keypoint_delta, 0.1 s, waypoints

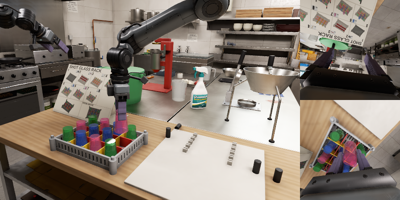R -102 290 712, 0 100 0, 31 0 -95, 42. L -475 91 1095, 30 64 71, -92 0 38, 94. Base. Camera 1307, 1 31 95, 100 -3 0

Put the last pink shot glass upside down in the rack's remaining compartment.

R500564500505499485496499512 L500500500500500500500500500 B500500500
